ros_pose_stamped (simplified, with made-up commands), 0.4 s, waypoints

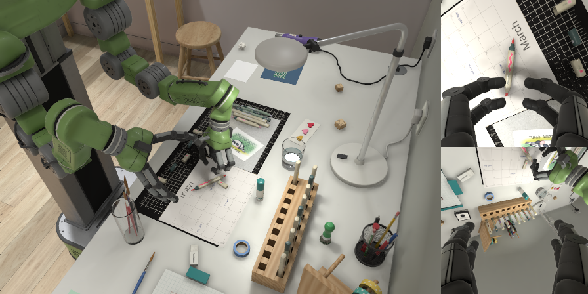R 549 -218 309, 58 41 -70, -14 90 41, 126, tips 18 -74 147, 18 74 147, -18 74 147, -18 -74 147. L 525 6 46, -3 -28 -96, -84 52 -12, 26, tips 18 21 131, 18 -21 130, -18 -21 131, -18 21 131. Base. Camera 887 -674 973, -30 61 -73, 91 41 -4
right_pose: {position: {x: 0.5486, y: -0.2181, z: 0.3094}, orientation: {x: 0.000, y: 0.923, z: 0.221, w: 0.314}}
right_gripper: {position: 0.1261}
right_thumb: {thumb_x: 0.0184, thumb_y: -0.0740, thumb_z: 0.1466}
right_index: {index_x: 0.0184, index_y: 0.0738, index_z: 0.1467}
right_middle: {middle_x: -0.0184, middle_y: 0.0738, middle_z: 0.1467}
right_ring: {ring_x: -0.0184, ring_y: -0.0738, ring_z: 0.1467}
left_pose: {position: {x: 0.5247, y: 0.0063, z: 0.0464}, orientation: {x: 0.475, y: -0.869, z: 0.115, w: 0.080}}
left_gripper: {position: 0.0257}
left_thumb: {thumb_x: 0.0184, thumb_y: 0.0210, thumb_z: 0.1307}
left_index: {index_x: 0.0184, index_y: -0.0207, index_z: 0.1302}
left_middle: {middle_x: -0.0184, middle_y: -0.0210, middle_z: 0.1305}
left_ring: {ring_x: -0.0184, ring_y: 0.0211, ring_z: 0.1307}
base: {forward: 0.0000, left: 0.0000, turn_left: 0.000}

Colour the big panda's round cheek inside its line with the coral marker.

right_pose: {position: {x: 0.5485, y: -0.2185, z: 0.3094}, orientation: {x: 0.000, y: 0.923, z: 0.222, w: 0.314}}
right_thumb: {thumb_x: 0.0184, thumb_y: -0.0738, thumb_z: 0.1467}
right_index: {index_x: 0.0184, index_y: 0.0736, index_z: 0.1467}
right_middle: {middle_x: -0.0184, middle_y: 0.0736, middle_z: 0.1467}
right_ring: {ring_x: -0.0184, ring_y: -0.0736, ring_z: 0.1467}
left_pose: {position: {x: 0.5180, y: -0.0347, z: 0.0246}, orientation: {x: 0.444, y: -0.896, z: 0.000, w: 0.001}}
left_gripper: {position: 0.0256}
left_thumb: {thumb_x: 0.0184, thumb_y: 0.0205, thumb_z: 0.1306}
left_index: {index_x: 0.0184, index_y: -0.0208, index_z: 0.1301}
left_middle: {middle_x: -0.0184, middle_y: -0.0211, middle_z: 0.1304}
left_ring: {ring_x: -0.0184, ring_y: 0.0212, ring_z: 0.1306}
base: {forward: 0.0000, left: -0.0001, turn_left: 0.000}
